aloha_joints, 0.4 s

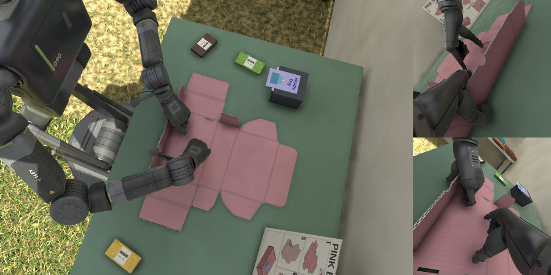R joints 33 26 -47 83 68 -65 -49, 440 -78 25, 0 0 -100, 18 98 0, 64, tips 6 -5 124, 14 105 124, 6 44 75, -10 40 66, -21 39 60. L joints 17 27 -60 108 8 -60 33, 341 20 -2, 1 0 -100, -83 55 -1, 29, tips 16 -17 107, 16 -78 107, 6 -44 74, -10 -40 66, -21 -39 60. Torso joints 377. Base. Camera 544 -383 1153, -7 32 -94, 96 29 3
[0.300, 0.463, -1.053, 1.890, 0.147, -1.053, 0.568, 0.30, 0.016, -0.017, 0.107, 0.016, -0.078, 0.107, 0.006, -0.044, 0.074, -0.010, -0.040, 0.066, -0.021, -0.039, 0.060, 0.583, 0.454, -0.825, 1.442, 1.184, -1.127, -0.860, 0.67, 0.006, -0.005, 0.124, 0.014, 0.105, 0.124, 0.006, 0.044, 0.075, -0.010, 0.040, 0.066, -0.021, 0.039, 0.060, 0.377, 0.000, 0.000, 0.000]

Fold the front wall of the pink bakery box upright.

[0.302, 0.460, -1.057, 1.875, 0.155, -1.059, 0.564, 0.33, 0.016, -0.016, 0.107, 0.015, -0.081, 0.111, 0.006, -0.044, 0.075, -0.010, -0.041, 0.067, -0.021, -0.039, 0.060, 0.585, 0.456, -0.821, 1.444, 1.193, -1.131, -0.865, 0.75, 0.014, -0.012, 0.123, 0.015, 0.106, 0.124, 0.006, 0.044, 0.075, -0.010, 0.040, 0.066, -0.021, 0.039, 0.060, 0.377, 0.000, 0.000, 0.000]
